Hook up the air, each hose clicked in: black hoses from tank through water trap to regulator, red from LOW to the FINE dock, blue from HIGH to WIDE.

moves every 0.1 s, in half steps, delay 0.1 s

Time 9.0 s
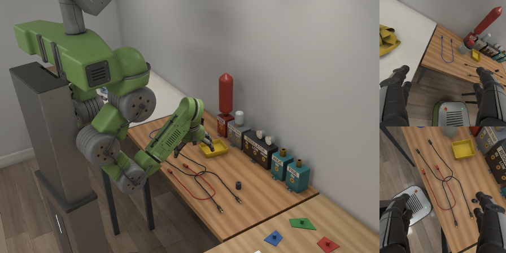C530 R495705561501591541599494512126t518426647i518574647m482574647r482426647e441686496 L379705671575561524557460428126t518574647i518426647m482426647r482574647e377686597

R501500498 L501498498
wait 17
R500502497 L501500498502500501500t500499500i500501500m500501500r500499500
R501514498498504499500t500506500i500494500m500494500r500506500 L514500498506504505500t500494500i500506500m500506500r500494500
R503530500496508499500t500512500i500489500m500489500r500511500 L530500498514510508500t500488500i500512500m500512500r500488500
R509550502494514498500t500511500i500489500m500489500r500511500 L548500497523518516500t500489500i500512500m500512500r500489500
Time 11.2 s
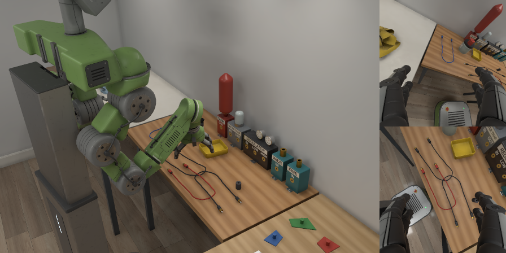C530 R495708561502592540599493510123t518430647i518570647m482570647r482430647e440686495 L381705671574563525556463426123t518570647i518430647m482430647r482570647e378687596

R516566502494520495500t500509499i500490499m500490499r500510499 L567498497530524524500t500491500i500511500m500511500r500489500
R538576504496530492500t500506500i500489500m500489500r500511500 L582498496536532529500t500494500i500511500m500511500r500489500
R559576506500536490500t500505500i500489500m500489500r500511500 L591498498539538531500t500495500i500511500m500511500r500489500
R581560510510540487500t500505500i500488500m500488500r500512500e502514501 L594498498540540534500t500495500i500511500m500511500r500489500e525530491
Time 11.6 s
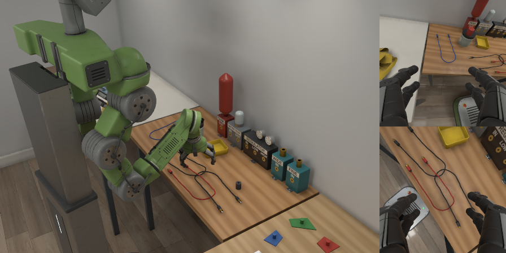C530 R502722562512593535599490493097t518442647i518555647m482555647r482445647e440691494 L396705671567570526543492410096t518558647i518445647m482445647r482555647e383697594

R598538511518540486500t500507500i500489498m500489498r500511498 L592500496538540535500t500493500i500511497m500511497r500489497
R607518510526538487500t500508500i500489493m500489493r500511493 L589498497537542534500t500492500i500511492m500511492r500489493
R611506511530536488500t500508500i500488487m500488487r500512487 L584498497535544536500t500491500i500512487m500512487r500488487
R608504512532534492500t500509497i500488486m500488486r500512486 L581500498533546536500t500491497i500512487m500512487r500488487
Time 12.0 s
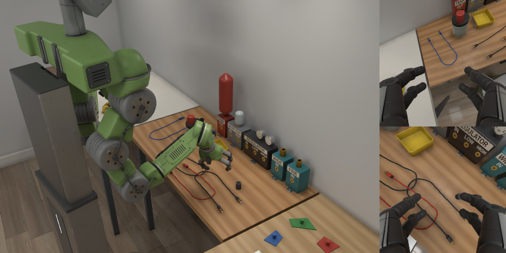C530 R523730565530586542592486464073t518451647i518540642m482540642r482460642e442695497 L416706672554579528511526404072t518549647i518461642m482461642r482540642e388701592

R603506512532532495500t500509494i500490491m500490491r500510491 L579500496531546538500t500491493i500509492m500509492r500490491
R585514509528528500500t500509490i500497496m500497496r500503496 L575498498529546538500t500492489i500503496m500503496r500497496
R562524506521524506500t500511487i500497499m500497499r500503499 L571498497526548538500t500489487i500502499m500502499r500498499
R533528503508516512500t500511490 L569500496523548539500t500490492
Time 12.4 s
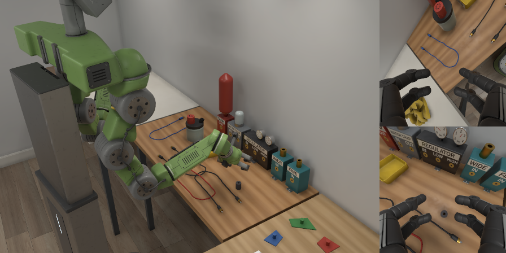C530 R543732569540576551582495443050t518463638i518529631m482529631r482471631e449698502 L432706672540587530468543416050t518537638i518471631m482471631r482529631e392699593

R512524501497508510500t500510498i500489496m500489496r500511496 L565500495521546537500t500491500i500512496m500512496r500488496
R501514498495502506500t500494505i500499500m500499500r500501500 L557498496518542532500t500506505i500501500m500501500r500499500
Rt500496501 L545498498513536528500t500503499
Rt500499496 L532498498509526520500t500500495
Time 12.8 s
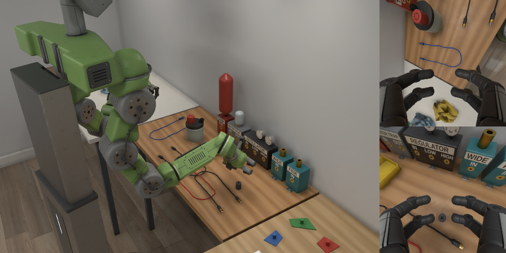C530 R546737569538579549579500439040t518468636i518524630m482524630r482476630e454698505 L446707672525591531432540439040t518532636i518476630m482476630r482524630e399696598

Rt500504495 L522498497506518512500t500496495
Ri500501500m500501500r500499500 L511498499502510507500t500497498
Rt500502499
Lt500499500
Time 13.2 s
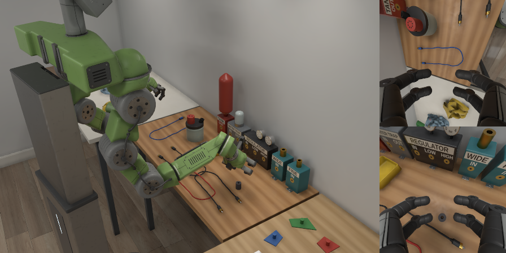C530 R546737569538579549579500439040t518471631i518527631m482527631r482473631e454698505 L450707672520593532422535449040t518529631i518472631m482472631r482528631e402694600

Rt500501500
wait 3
R497498498 L497498498
hold
hold
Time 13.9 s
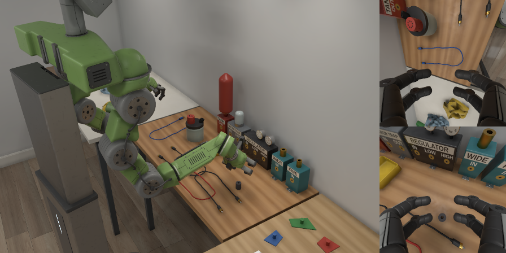C530 R546737569538579549579500439039t518472630i518528631m482528631r482472631e454698505 L450707672521593532422535449040t518528631i518472631m482472631r482528631e402694600

hold
R498512499
R497526500
R496536499
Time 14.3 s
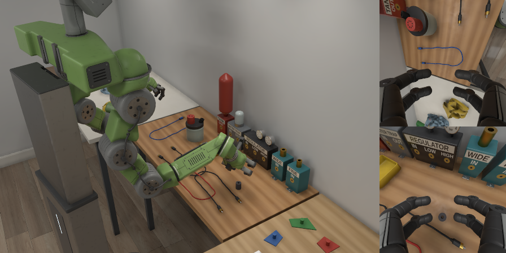C530 R546739569538579549579500438039t518472630i518528631m482528631r482472631e454698505 L449707672521593532422535448040t518528631i518472631m482472631r482528631e402694600

R494540498
R494538498
R496528499
R497514498
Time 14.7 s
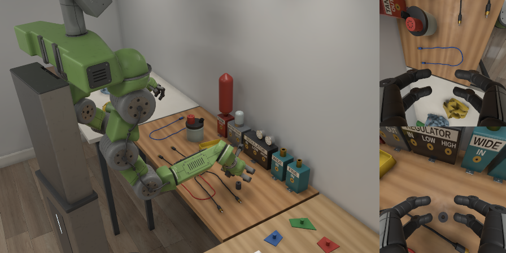C530 R545747569538579549579500439039t518472630i518528631m482528631r482472631e453699504 L450707672521593532422535448040t518528631i518472631m482472631r482528631e402694600

hold
hold
hold
R500512500
R500528500
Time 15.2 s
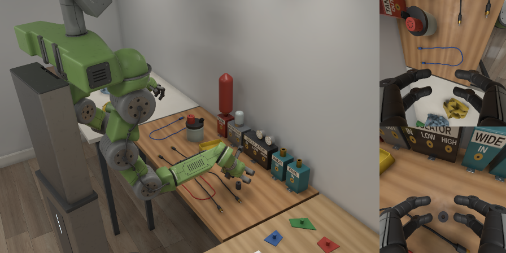C530 R545748569538579549579500439039t518472630i518528631m482528631r482472631e452699504 L449707672521593532422535448040t518528631i518472631m482472631r482528631e402694600

R498534499
R498530499498500499500
R498516499
R498504499
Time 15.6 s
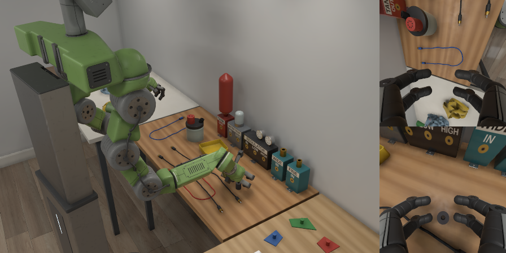C530 R545755569538579548579500439039t518472630i518528631m482528631r482472631e453700504 L450707672521593532422535448040t518528631i518472631m482472631r482528631e402694600

hold
hold
Rt500505500i500495500m500495500r500505500
hold
Ri500495500m500495500r500505500
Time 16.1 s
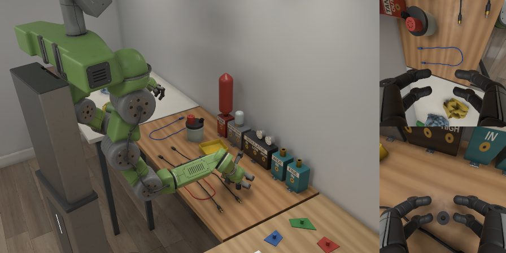C530 R545755569538579548579499439034t518475630i518525631m482525631r482475631e452700504 L449707672521593532422535448040t518528631i518472631m482472631r482528631e402694600

Rt500502500i500495500m500495500r500505500
Rt500502500i500495500m500495500r500505500
Rt500502500i500495500m500495500r500505500
Rt500503500i500495500m500495500r500505500
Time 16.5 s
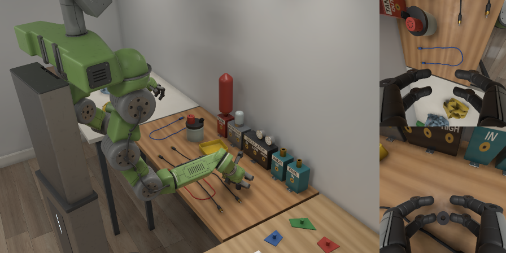C530 R545755569538579548579499439025t518478630i518519631m482519631r482481631e453700504 L449707672521593532422535448040t518528631i518472631m482472631r482528631e402694600

Rt500504500i500495500m500499500r500501500
Rt500504500i500495500r500500499
Rt500504500i500495500m500500499r500500499
Rt500504500i500495500
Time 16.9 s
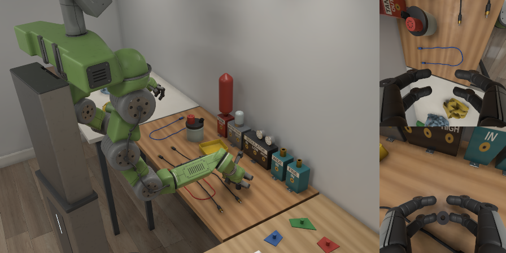C530 R545755569538579548579499439015t518483631i518514631m482519631r482481631e453700504 L449707672521593532422535448040t518528631i518472631m482472631r482528631e402694600

Rt500504500i500495500
Rt500504500i500495500
Rt500503500i500495500
Rt500503500i500495500
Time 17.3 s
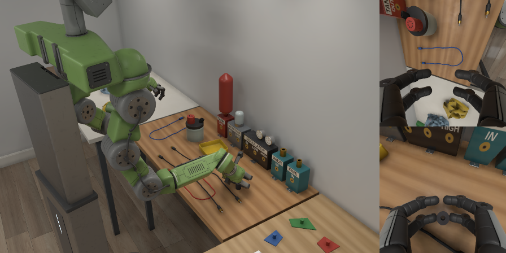C530 R545755569538579548579500439004t518487631i518508631m482519631r482481631e453700504 L450707672521593532422535448040t518528631i518472631m482472631r482528631e402694600

Rt500503500i500497500
Rt500503500
Rt500503500
Rt500504500
hold
Rt500504499
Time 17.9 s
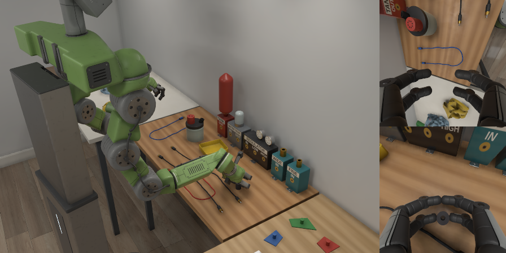C530 R545755569538579548579500439000t518492631i518505631m482519631r482481631e452700504 L450707672521593532422535448040t518528631i518472631m482472631r482528631e402694600

Rt500500498i500496497m500497499r500503499
Rt500500498i500495497m500496499
Rt500501498i500494497r500504498
Rr500504499
Ri500496498
hold
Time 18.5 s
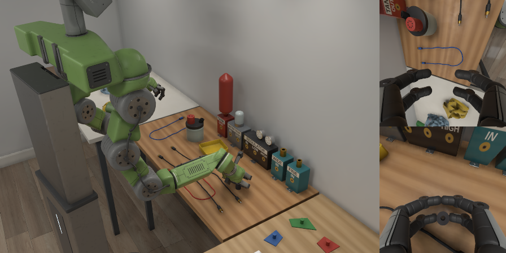C530 R545755569538579548579500439000t518492630i518504631m482518631r482482630e452700504 L450707672521593532422535448040t518528631i518472631m482472631r482528631e402694600

hold
Rt500502499i500497498
hold
Rt500501499
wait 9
Rt500501499i500498499
hold
Ri500498498
hold
hold
hold
Ri500498499
hold
hold
hold
R498492499
R498482499
R498472499
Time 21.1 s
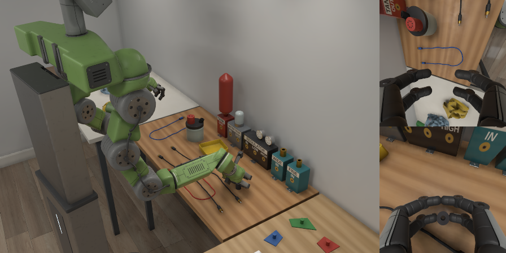C530 R545755569538579548579500438000t518491630i518504630m482518631r482482631e452700504 L450707672521593532422535448040t518528631i518472631m482472631r482528631e402694600

R500464497
R500462497
R498468499
R500478500
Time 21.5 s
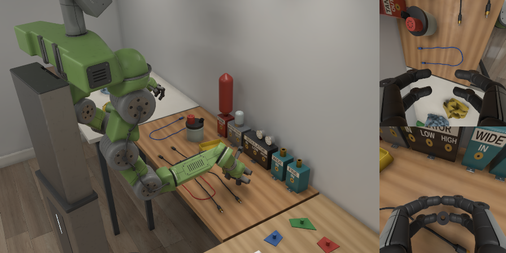C530 R545748569538579548579499439000t518491630i518504630m482518631r482482631e452699504 L449707672521593532422535448040t518528631i518472631m482472631r482528631e402694600

hold
hold
hold
hold
hold
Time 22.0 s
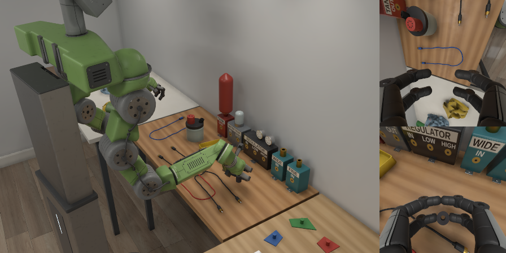C530 R545745569538579548579500439000t518491630i518504630m482518631r482482631e452699504 L449707672521593532422535448040t518528631i518472631m482472631r482528631e402694600

hold
hold
hold
hold
Ri500497499
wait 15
Ri500498498
hold
hold
Ri500498499
R498496496
R495490483
R495486468
R494482447
R493482428
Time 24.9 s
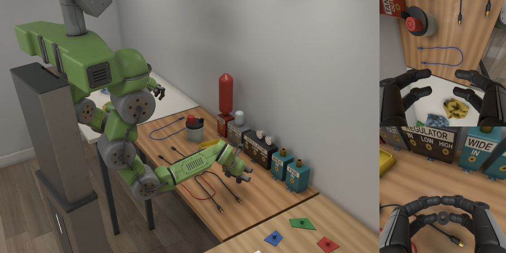C530 R545743564538579548579500439000t518491630i518504630m482518631r482482631e451699503 L450707672521593532422535448040t518528631i518472631m482472631r482528631e402694600

R492488417
R491494411
R489498407500500500500
R489500407
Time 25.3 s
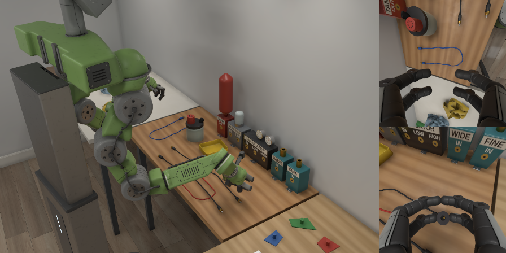C530 R543741546538579548579500439000t518491630i518504630m482518631r482482631e444698502 L449707671521593532422535448040t518528631i518472631m482472631r482528631e402694600

R491502409
R492504410
R491510414
R491520427
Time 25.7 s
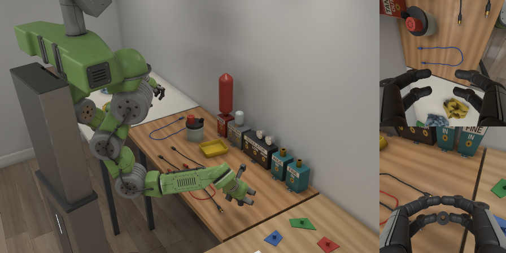C530 R541742527538579549579500439000t518491630i518504630m482518631r482482631e441697504 L449707672521593532422535448040t518528631i518472631m482472631r482528631e402694600

R495534455
R499546479
R498546493
R497540498
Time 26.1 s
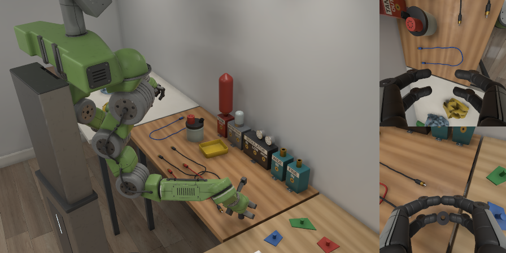C530 R541750518538579549579500439000t518491630i518504630m482518631r482482631e442698506 L450707671521593532422535448040t518528631i518472631m482472631r482528631e402694600

R498526499
R498516499t500502499
hold
hold
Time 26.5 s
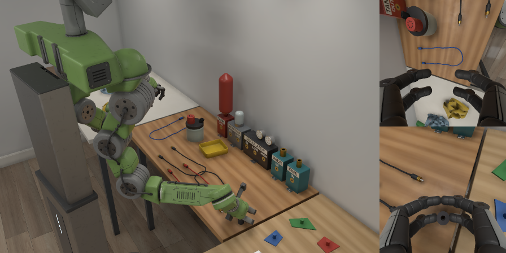C530 R541755518538579548579500439000t518491630i518504630m482518631r482482631e442699506 L450707671521593532422535448040t518528631i518472631m482472631r482528631e402694600

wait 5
Rt500499500i500500499m500498499r500502499
Rt500492501i500510501m500502499r500497499
Rt500483502i500521501m500508500r500492500
Rt500482501i500523501m500509500r500491500
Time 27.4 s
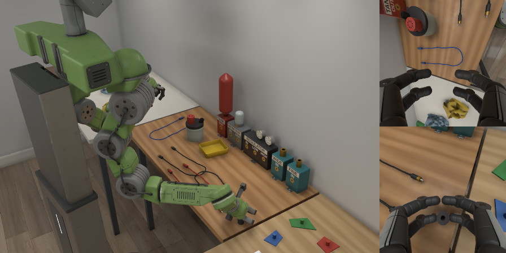C530 R541755518538579548579500439007t518486631i518509630m482519630r482480630e442699506 L450707671521593532422535448040t518528631i518472631m482472631r482528631e402694600

Ri500516500
Rt500496499
Ri500502500
hold
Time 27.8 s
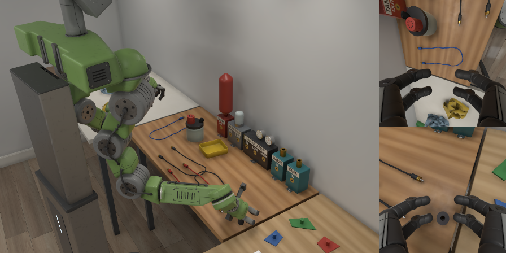C530 R541755518538579548579500439040t518472631i518528631m482528631r482473631e442699506 L450707671521593532422535448040t518528631i518472631m482472631r482528631e402694600

hold
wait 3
R498486499
R498470499
R498456499
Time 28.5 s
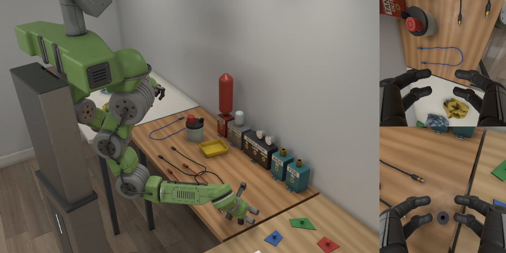C530 R541753518538579548579500439040t518472631i518528631m482528631r482472631e442699506 L450707671521593532422535448040t518528631i518472631m482472631r482528631e402694600

R497450500
R499456502
R500468500
R498482499
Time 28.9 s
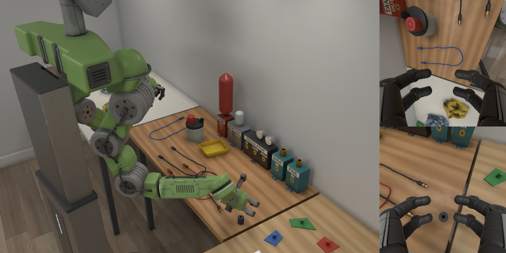C530 R541744518538579548579499438040t518472631i518528631m482528631r482472631e442697506 L449707672521593532422535448040t518528631i518472631m482472631r482528631e402694600

hold
R498498499
hold
R500498500 L497502498501500498500
R504490511498498499500 L498516496507498495500
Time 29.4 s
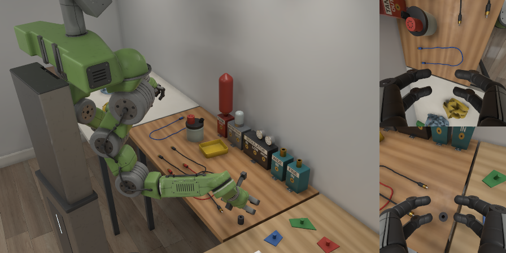C530 R541742518538579548579500439040t518472631i518528631m482528631r482472631e442697506 L450707671521593532422535449040t518528631i518472631m482472631r482528631e402694600

R513478523497496495500 L499532492512498492500
R521460537492496491500 L502552478516500487500
R527446550489496489500 L504564462515500484500
R531432560486494486500 L509560433506498487500
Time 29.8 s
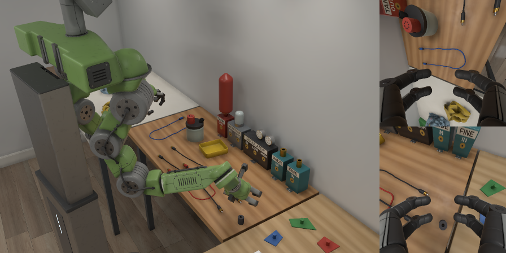C530 R544736525540579546580493441040t518472631i518528631m482528631r482472631e443696505 L450716669527588540425545451040t518528631i518472631m482472631r482528631e397700592

R535422566484492482500e529502492 L515548410493498492500e469506458
R532426559485492483500 L519528395480498502500e474500469
R527436550486494486500 L521514389473500509500
R518452535489496489500e526498503 L523518391466500514500
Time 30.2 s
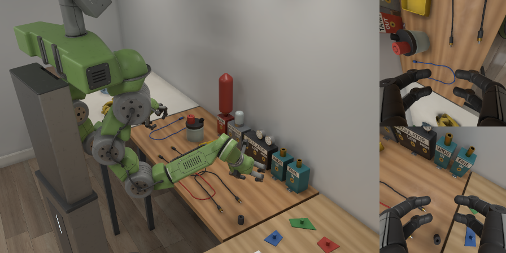C530 R551721538548579539581477447040t518472631i518528631m482528631r482472631e448696503 L454724649528590534427543447040t518528631i518472631m482472631r482528631e388703579

R513466523493496492500 L521538397464500520500
R504482511498498496500 L517564417467498522500
L514582437473498525500
R498500499500500500500 L509584456479500524500
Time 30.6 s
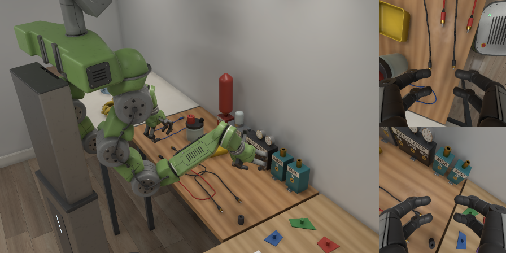C530 R554715542551578536581471449040t518472631i518528631m482528631r482472631e453695504 L458735629514598512423518438040t518528631i518472631m482472631r482528631e390702581

L507574472484500518500
L504556485489500511500
L501538496494500508500
L498518499496500505500
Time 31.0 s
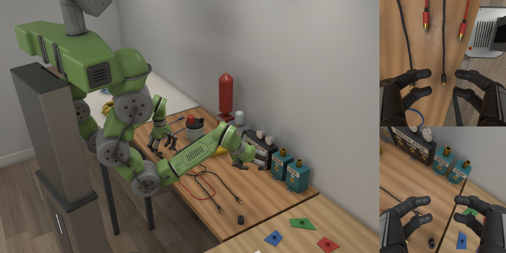C530 R554715542551579536581471449040t518472631i518528631m482528631r482472631e453695504 L460750623501600501422502437040t518528631i518472631m482472631r482528631e394703583

hold
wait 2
R497498500
hold
L498508499t500495500i500505500m500505500r500495500
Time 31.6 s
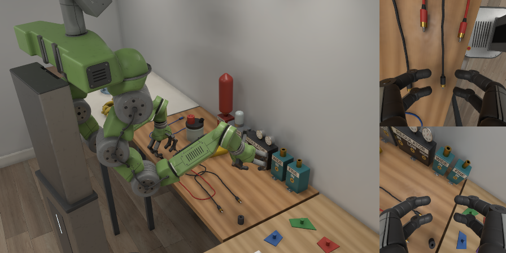C530 R554715542551579536581471449040t518472631i518528631m482528631r482472631e453695504 L460751623500600500422500437040t518528631i518472631m482472631r482528631e395703584

L497520500500498500500
L497532500t500496500i500505500m500505500r500495500
L497538500501496498500t500498500i500504500m500504500r500496500
L497538500t500498500
